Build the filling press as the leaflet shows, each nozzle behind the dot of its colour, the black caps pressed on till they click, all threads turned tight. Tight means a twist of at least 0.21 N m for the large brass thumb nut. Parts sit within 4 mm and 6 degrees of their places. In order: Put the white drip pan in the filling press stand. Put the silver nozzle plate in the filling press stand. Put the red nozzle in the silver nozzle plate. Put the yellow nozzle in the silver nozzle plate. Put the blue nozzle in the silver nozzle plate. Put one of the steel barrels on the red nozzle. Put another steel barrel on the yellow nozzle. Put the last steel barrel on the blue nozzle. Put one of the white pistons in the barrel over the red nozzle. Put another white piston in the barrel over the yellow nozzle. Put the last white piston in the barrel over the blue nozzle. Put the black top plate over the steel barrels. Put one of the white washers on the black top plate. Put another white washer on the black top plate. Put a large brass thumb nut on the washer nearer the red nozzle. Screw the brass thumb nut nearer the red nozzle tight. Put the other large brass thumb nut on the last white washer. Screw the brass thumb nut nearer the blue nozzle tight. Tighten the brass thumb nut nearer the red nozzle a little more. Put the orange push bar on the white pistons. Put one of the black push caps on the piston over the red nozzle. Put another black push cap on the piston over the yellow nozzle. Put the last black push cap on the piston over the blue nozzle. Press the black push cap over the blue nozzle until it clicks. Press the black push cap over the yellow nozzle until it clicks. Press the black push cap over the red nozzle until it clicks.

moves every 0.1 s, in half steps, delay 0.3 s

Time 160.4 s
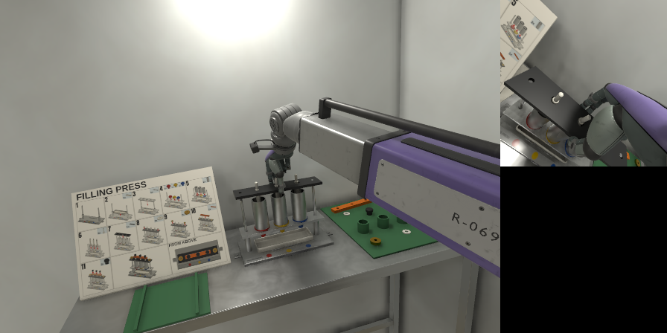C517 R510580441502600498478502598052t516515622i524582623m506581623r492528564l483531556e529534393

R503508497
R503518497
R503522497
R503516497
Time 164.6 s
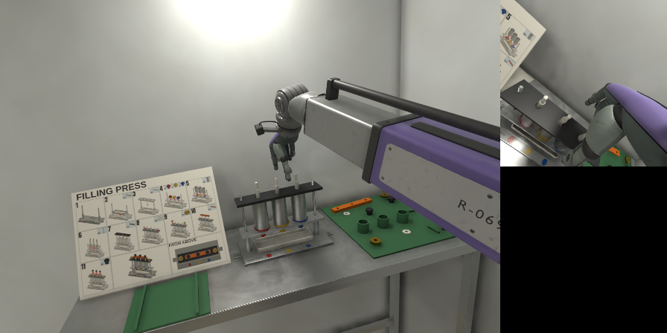C517 R518571440502600499478502598051t515499622i516595621m506537587r492531578l482532570e536526392

R611546491t500509488i501490486
R611546491t501509492i502490491
R611546491500502500500t501509494i502491496
R611548491t501505497i501497499
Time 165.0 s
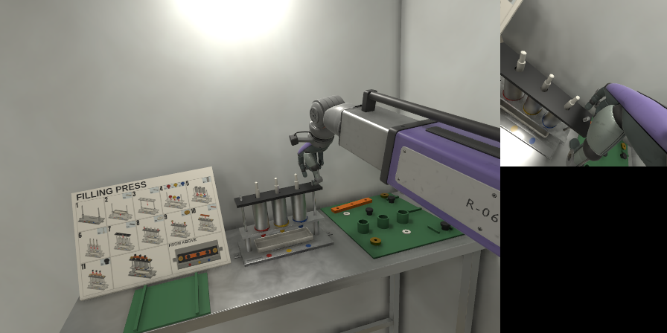C517 R536579439501600499480501598033t515512612i515582612m506537587r492531578l482532570e550532390

R611546491500504500500t500504498i500497500
R611546491t500501500i500498499
R611546491502504499500t500503499i500495498m500499499r500500498
R608546490t500501500i500498500m500500501r500500499
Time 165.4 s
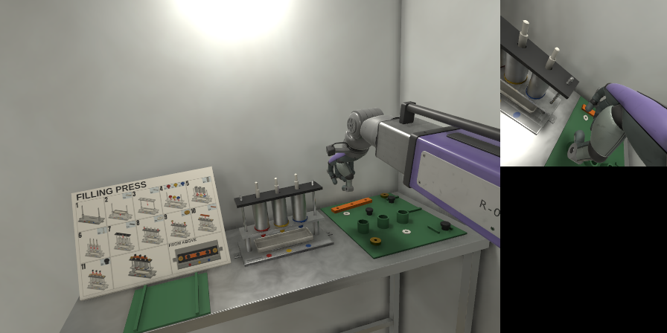C517 R560590437500600499481501598020t517521605i517574606m506537587r492531578l482532570e572542386

R608548490i500499500m500500501
R607552492500502500500t501504499i501496499m500500499r500499498l500500499
R604558492t501501499i500501500m500501500r499500500l500501501
R591568492501502502500i500501500
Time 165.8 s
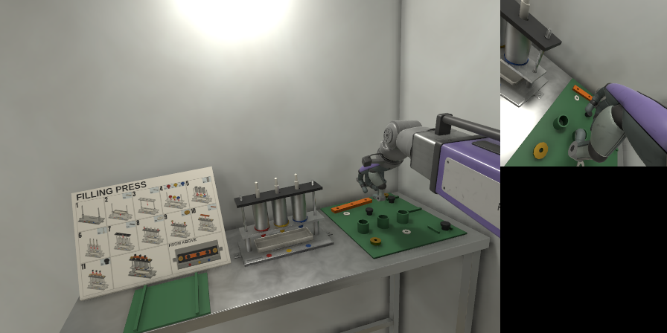C517 R579598436500600499483501599016t516523605i517571605m506536586r492531578l482532570e584548384

R577578494m500500501r500500501
R554574495502502499500
R530560498
R511538498
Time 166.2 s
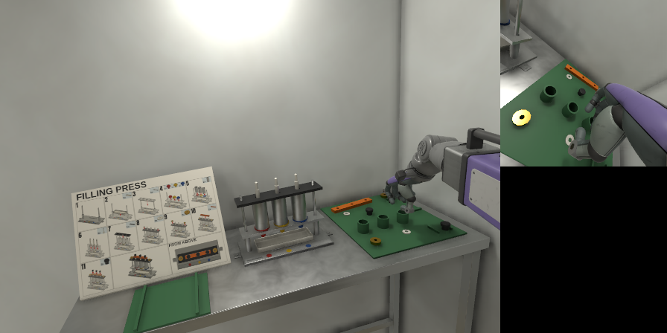C517 R598610434499600500484500599015t517524604i517571605m506537586r491531578l482532570e601558383

hold
R500502497
hold
hold
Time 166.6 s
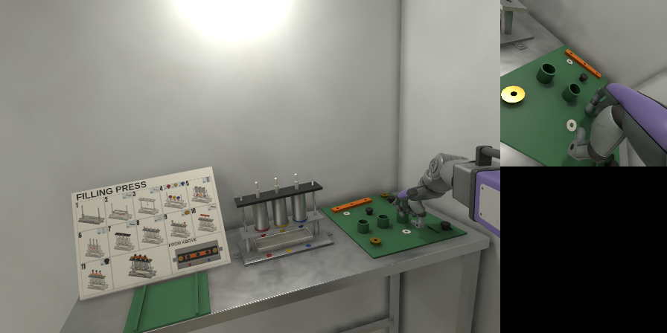C517 R603621434500600500485500599015t517524604i517571605m506536587r491531579l482533570e606568383

hold
hold
R500500500
R497500500
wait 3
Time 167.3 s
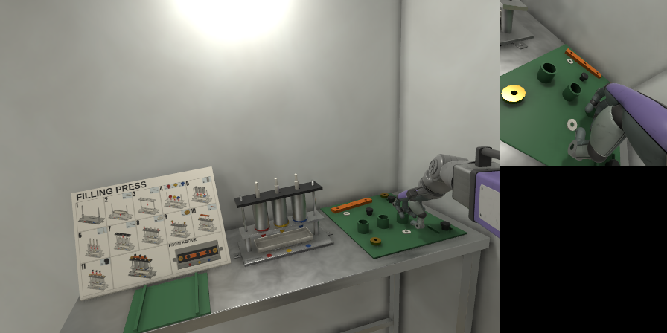C517 R603621434500600500485500599015t517524604i517571605m506536587r491531579l482533570e606568382

R502514499
R502530499
R502540499
R500538500
R500530500
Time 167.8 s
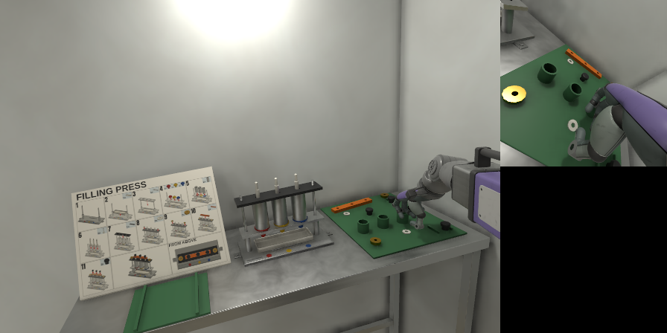C517 R603623434500600500485500599015t517524604i517571605m506536587r491531579l482533570e606571383

R500518500
R502508499
hold
hold
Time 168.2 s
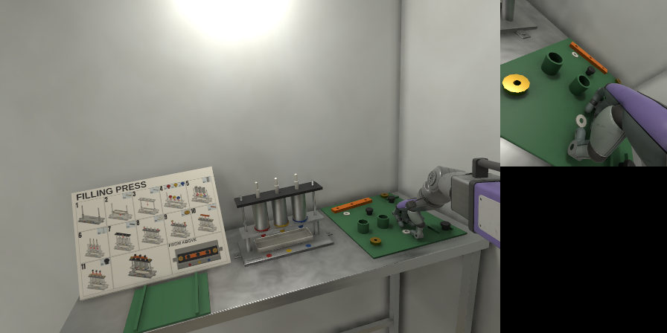C517 R603629434500600500485500599015t517524604i517571605m506536587r491531579l482533570e606575383

Rt500503500i500498501
Rt500505500i500496501
R500502497
Ri500496501
Rt500502500i500496500
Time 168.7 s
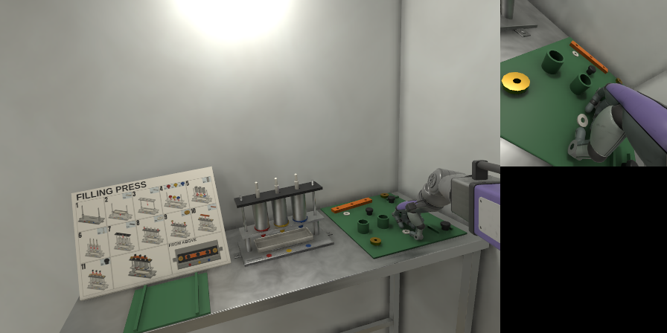C517 R603630434500600501485499599014t517525604i518571604m506536587r491531579l482533570e606576383

Rt500502500i500496500
Rt500502500i500496500
Rt500502500i500496500
Rt500503500i500496500
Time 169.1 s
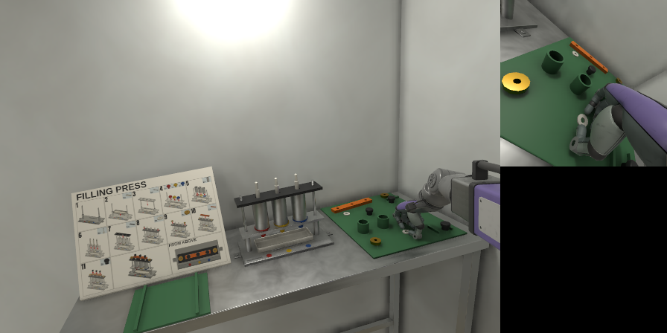C517 R603630434500600501485499599007t517530604i518566604m506536587r491531579l482533570e606576383

Rt500503500i500496500
Rt500499499i500500501r500500499
Rt500501498i500498499m500499497r500499497l501499498
R502498499t501502498m500498496r500499496l501499496
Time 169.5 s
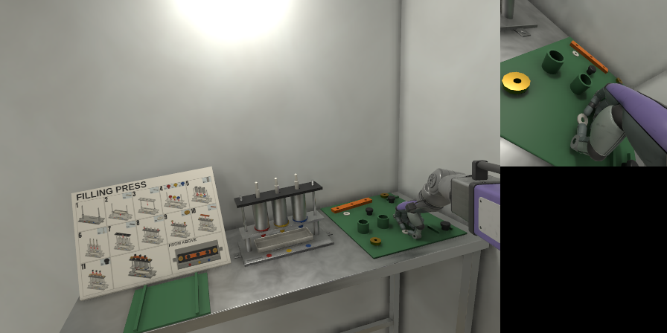C517 R603630434500600501485499599003t517532604i518562604m506536587r491531579l482533570e606576383

R502490499t501504499i501496499m500498496r500499496l502499496
R502480499m500498496r500499496l502499496
R502476499i501496499m500498496r500499496l501500496
R499464498m501499496r500499496l501499496
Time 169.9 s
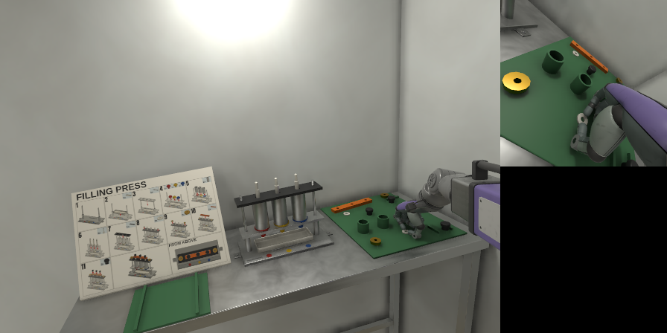C517 R603629434500600500485500599000t518532603i519561604m506534583r492530575l482532567e606575383

R497448500t499502499i500497498m500499496r500499496l500500497
R489424499498498501500m500500497r500499496
R477404498498494501500r500500497
R460392500500490500500
